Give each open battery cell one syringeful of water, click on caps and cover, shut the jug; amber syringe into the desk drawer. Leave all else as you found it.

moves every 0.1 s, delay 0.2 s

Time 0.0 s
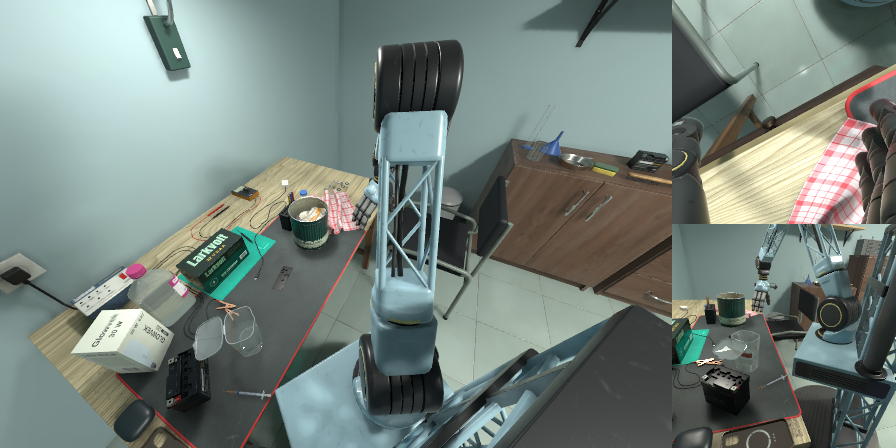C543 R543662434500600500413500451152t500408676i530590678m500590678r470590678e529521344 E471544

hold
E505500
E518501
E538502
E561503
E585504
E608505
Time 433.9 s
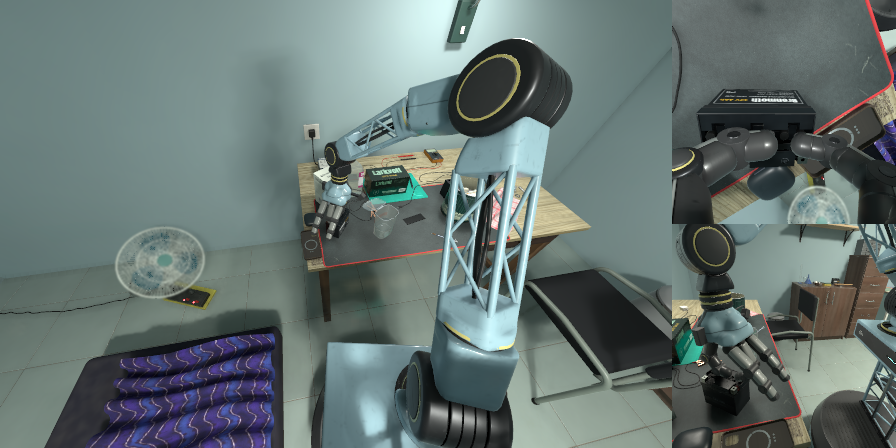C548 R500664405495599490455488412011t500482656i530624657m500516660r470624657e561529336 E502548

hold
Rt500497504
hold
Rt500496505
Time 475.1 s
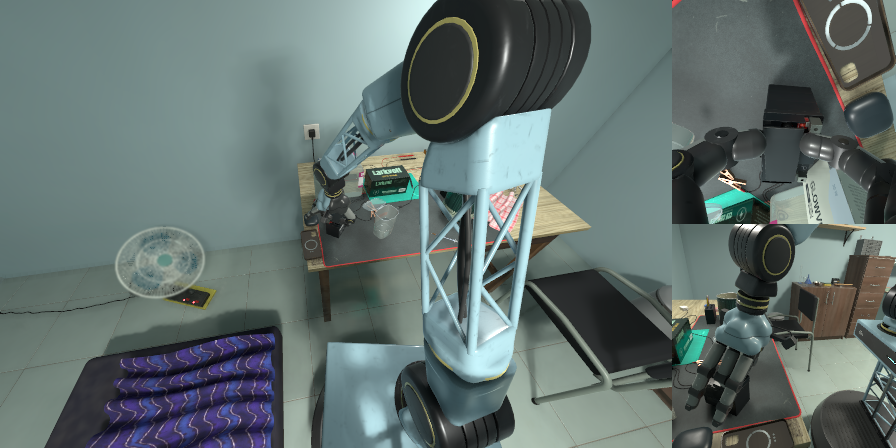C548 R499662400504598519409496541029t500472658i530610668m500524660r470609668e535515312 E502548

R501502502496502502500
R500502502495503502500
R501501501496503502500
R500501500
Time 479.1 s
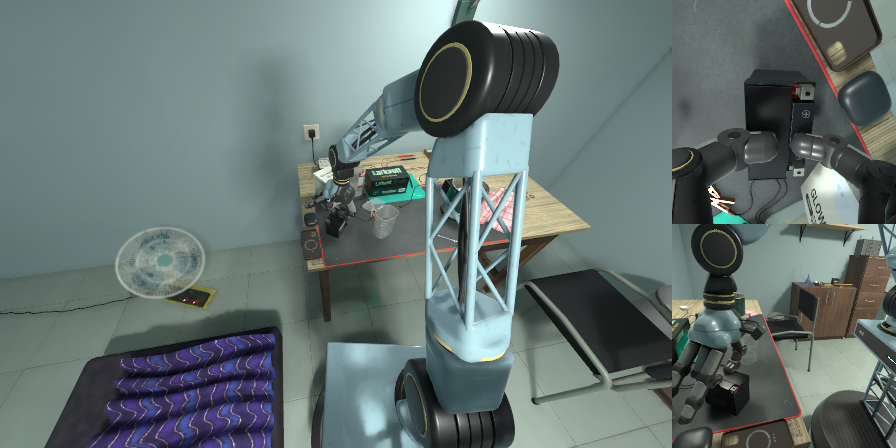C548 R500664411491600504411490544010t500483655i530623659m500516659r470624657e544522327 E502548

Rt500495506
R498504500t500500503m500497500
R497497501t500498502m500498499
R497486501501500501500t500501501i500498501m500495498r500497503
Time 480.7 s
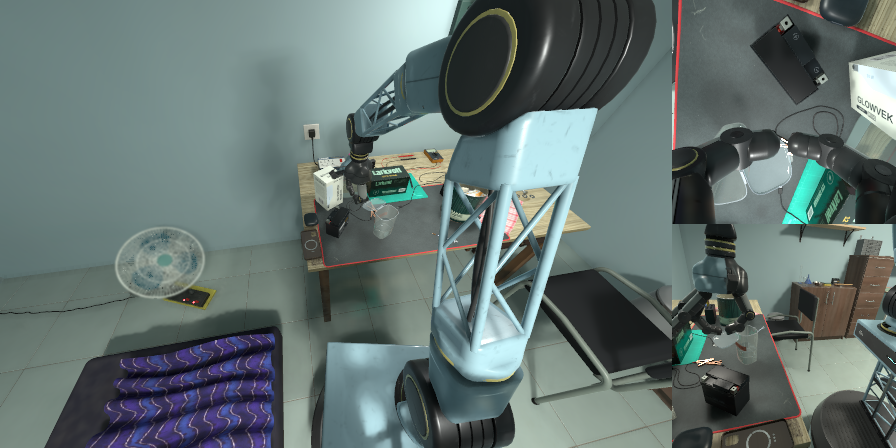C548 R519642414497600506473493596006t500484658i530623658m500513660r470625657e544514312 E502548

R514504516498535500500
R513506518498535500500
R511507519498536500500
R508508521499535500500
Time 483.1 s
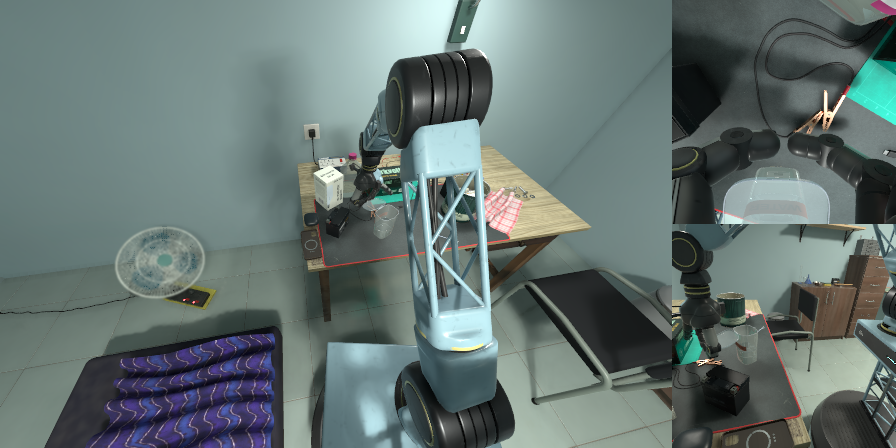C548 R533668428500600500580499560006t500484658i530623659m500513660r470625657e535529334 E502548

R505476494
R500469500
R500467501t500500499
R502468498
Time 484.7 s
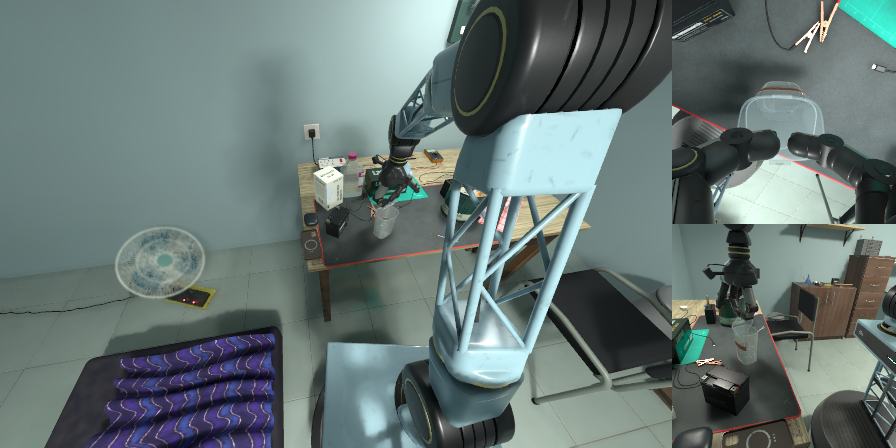C548 R551644404500600501580499560006t500484657i530623659m500513660r470625657e545511306 E502548

R505515493
R502509497
R501504498
hold
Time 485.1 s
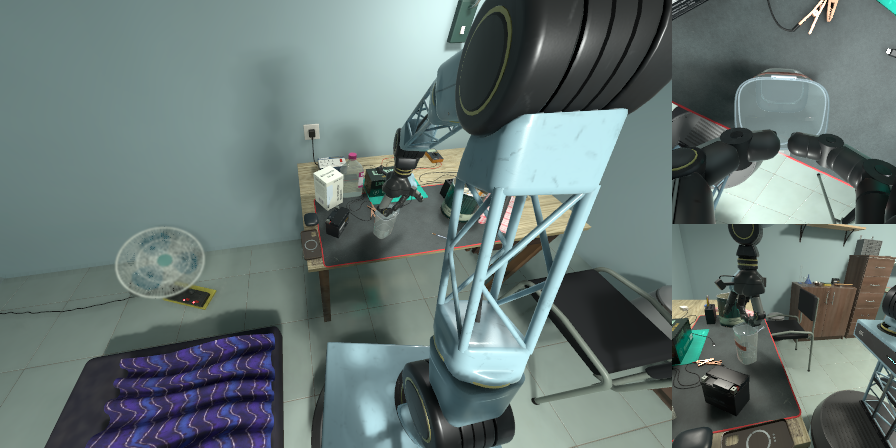C548 R553650400500600501580499560006t500484657i530623659m500513660r470625657e545512307 E502548

hold
hold
R500501500
R500503500
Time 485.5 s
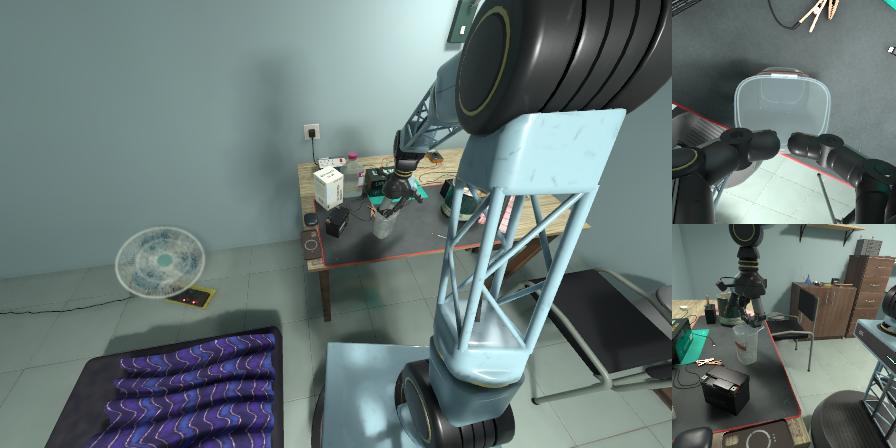C548 R553651400500600501580499560006t500484657i530623659m500513660r470625657e545512307 E502548

R500505500
R500505500
R500505500499501501500
R500505500t500500501
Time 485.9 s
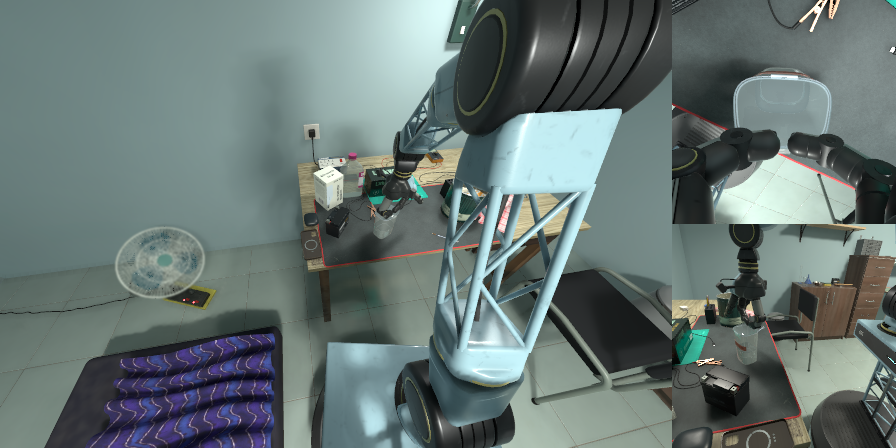C548 R553652400500600501580499560006t500484657i530623659m500513660r470625657e545512308 E502548

R501505501
R500500500
hold
hold
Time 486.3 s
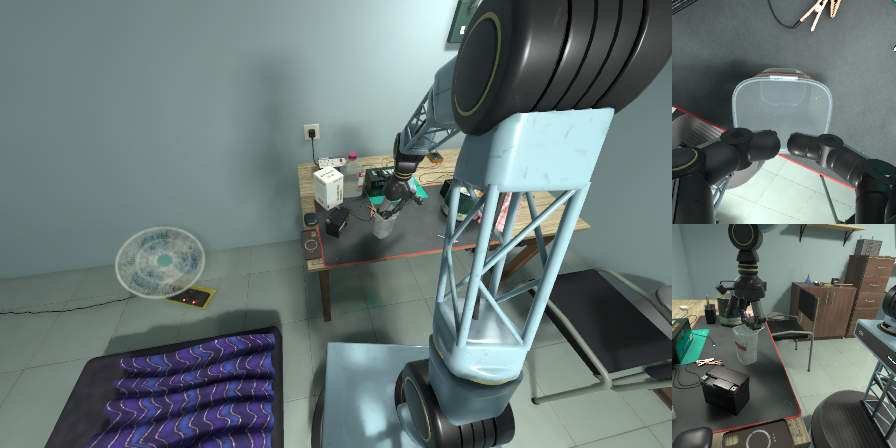C548 R554653400500600500581501559005t500485657i530623659m500513659r470625657e545512309 E502548

hold
Rm500501501
hold
hold
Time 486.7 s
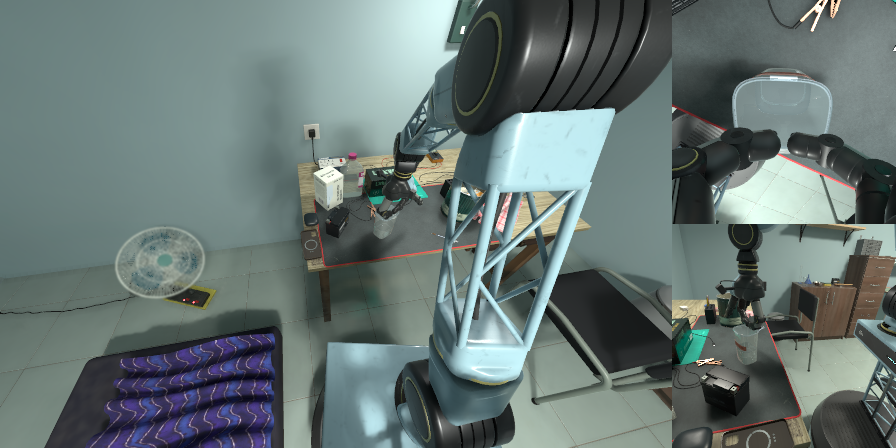C548 R553653400500600500581501559005t500485658i530623659m500513660r470625657e545512309 E502548

Rt500499501
Re492500500
hold
Re488501500
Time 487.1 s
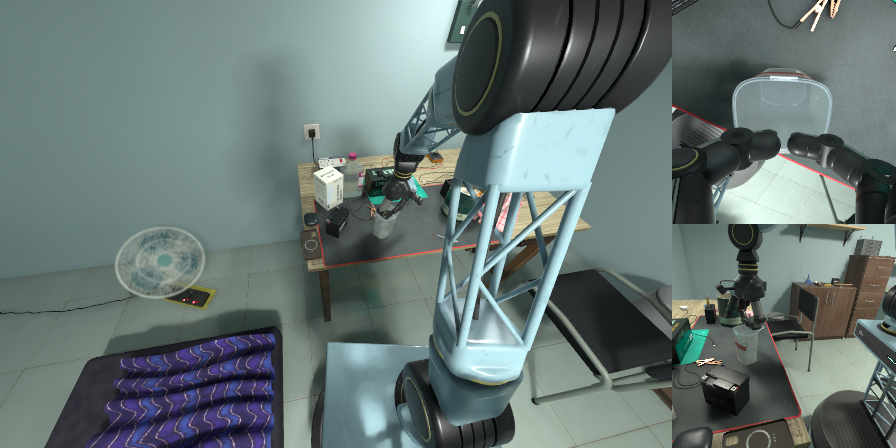C548 R553653400499600500581501559006t500484658i530623659m500513660r470625657e544512309 E502548

Re488501500
Re487502500
Re489501501
Re489501501
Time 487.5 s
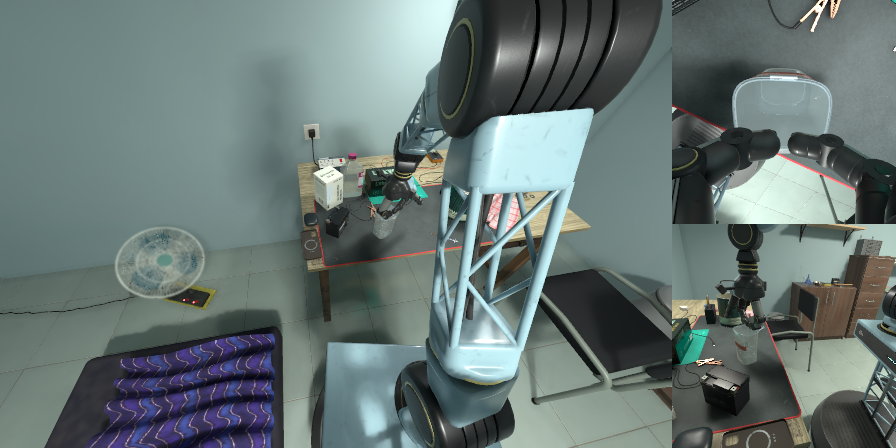C548 R554653400499600500581501559006t500484658i530623659m500514660r470625657e540513309 E502548

R500494500t500496501m500505501
R500483500500499499500t500491501m500509501
R509477496502500500500t500489500m500511500
R524481489504502502500t500489499m500510499
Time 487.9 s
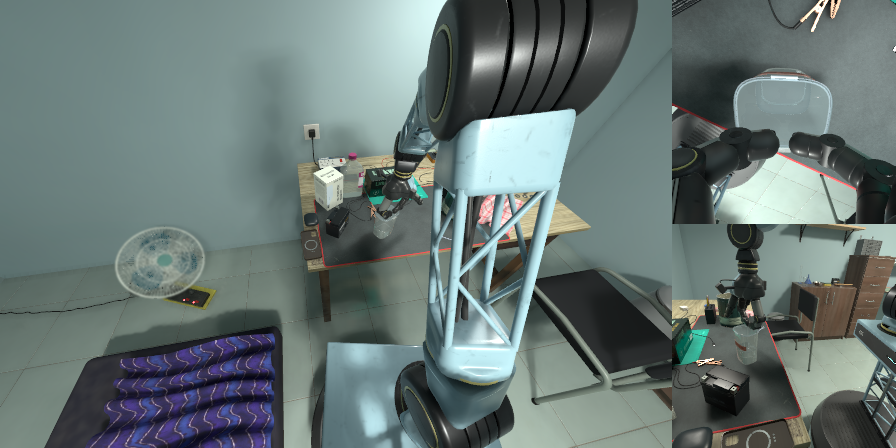C548 R553650400500600500580500560014t500481659i530623659m500518661r470625657e538512308 E502548

R541490483507504505500t500492499m500507499
R553499479509506507500t500495500
R559506478511507507500
R559510480511507506500t500499500
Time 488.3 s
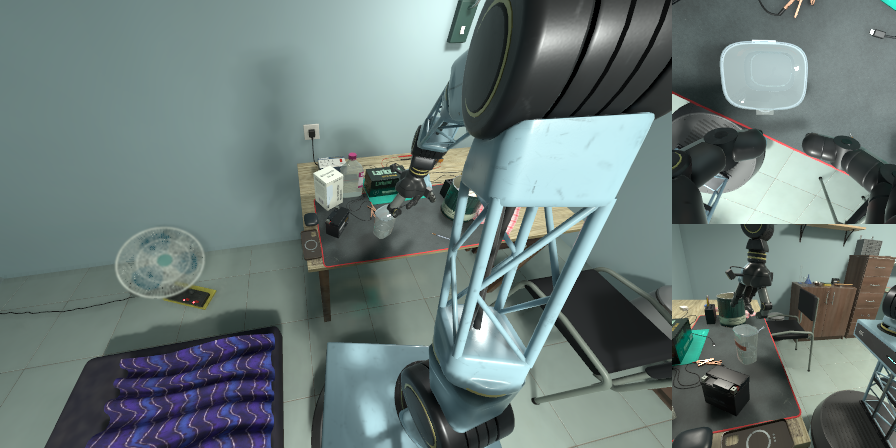C548 R567645395495599509583500556034t500471658i530623659m500528660r470625657e546508298 E502548

R557510482510506506500
R554511484509506505500
R553511485509506505500
R552512486509505504500
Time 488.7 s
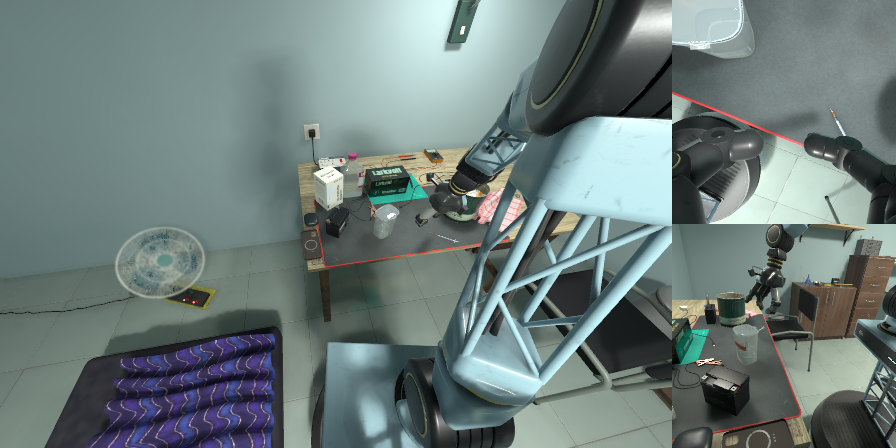C548 R591649387487596524588500548036t500469658i530623659m500528660r470625657e556507295 E502548

R553512488509505504500e522506510
R552513489509505504500e521508516
R552513490509506504500e524509517
R553514490509506503500e530511517
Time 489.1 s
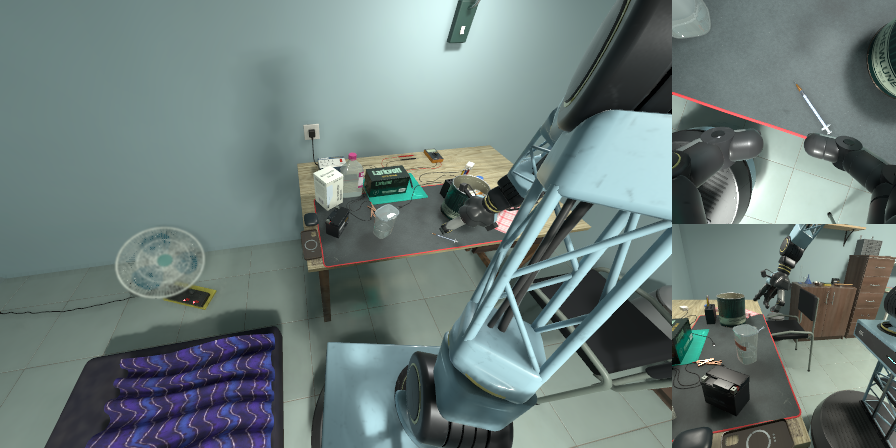C548 R612654383483592536591500542036t500469658i530623659m500528660r470625657e565509299 E502548

R556515490510506503500e534514521
R557516491511506503500e538518523
R558517493511506504500
R557518494510506504500e541526528
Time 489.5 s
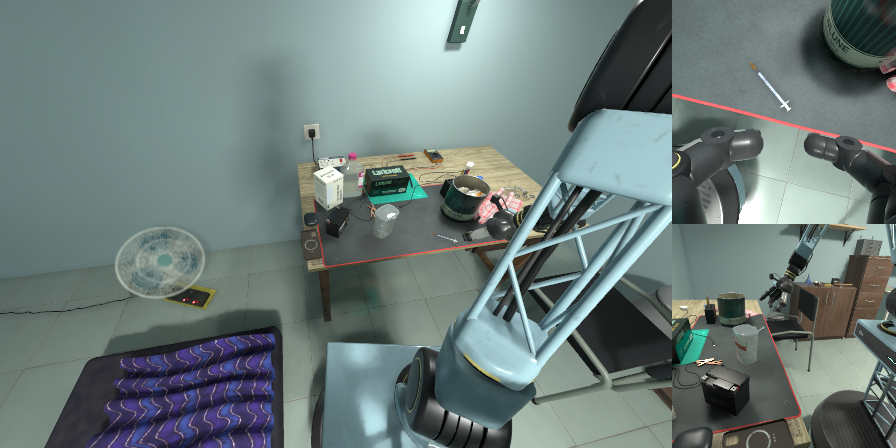C548 R634660379482585550594500534036t500469658i530623659m500528660r470625657e579515307 E502548

R555518496510506503500e533531537
R551518497510506502500e529535539
R548518498510505502500e527538540
R546517499509505502500e525542541
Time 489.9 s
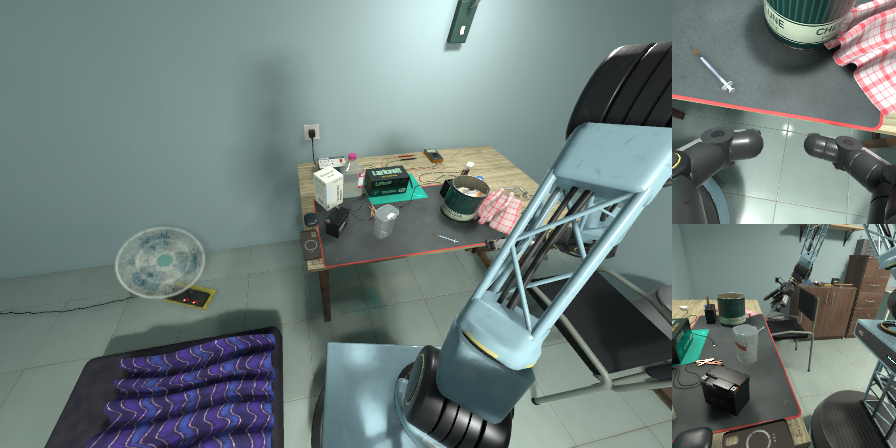C548 R657667377483577562596500527036t500469658i530623659m500528660r470625657e594527320 E502548

R543517501509505502500e523546542
R542517502508505501500e522549540
R541518503508505501500e522552537
R540518504509505501500e522555534
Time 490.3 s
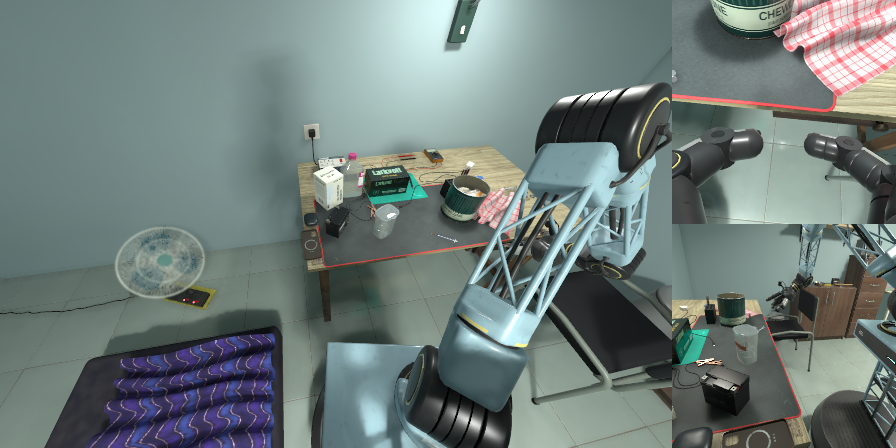C548 R675674377485568571598500521036t500469658i530623659m500528660r470625657e603545337 E502548

R539519505509505501500e522558531
R538520506508504501500e521559528
R536521507508504501500e520560524
R527516506507504501500e515546516
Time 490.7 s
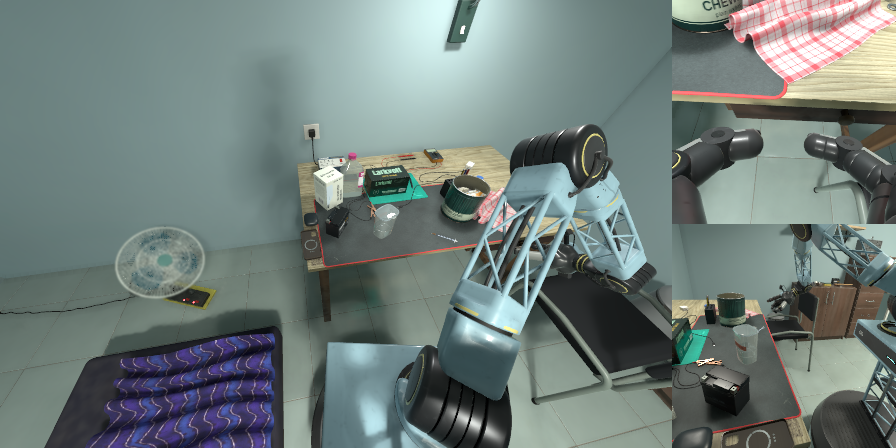C548 R692681379488560579599499515036t500469658i530623659m500528660r470625657e612568349 E502548

R512508503e507523507
R501501502
hold
hold
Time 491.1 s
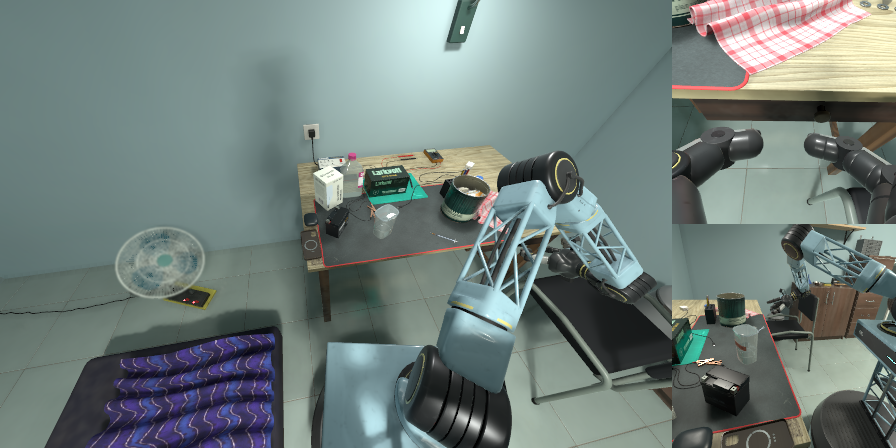C548 R699685380490555583599499512036t500469658i530623659m500528660r470625657e617579354 E502548

hold
hold
hold
hold
